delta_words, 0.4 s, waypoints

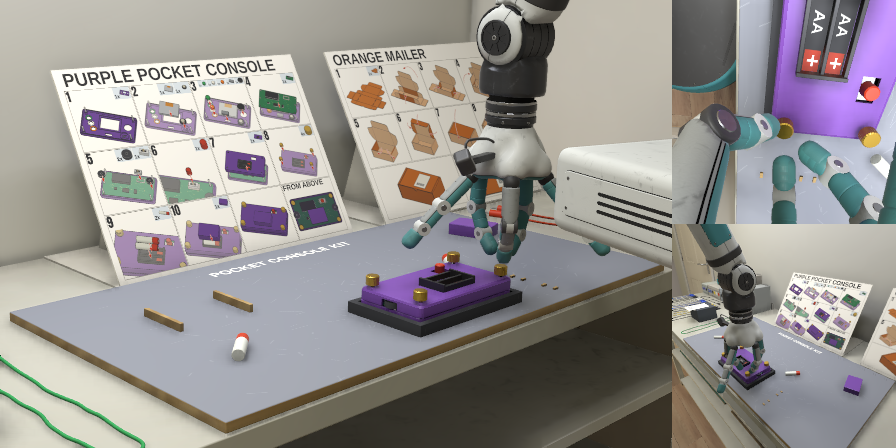R 208 341 1240, 0 100 0, 4 0 100, 22, tips 0 -19 147, 113 -36 129, 11 16 147, -11 15 147, -111 -36 131. Base. Camera 424, 1 25 97, 100 -2 0

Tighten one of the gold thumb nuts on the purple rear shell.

R left 1 ccw 48 close 1t500500500i500500500m500500500r500500500l498499499 B500500500
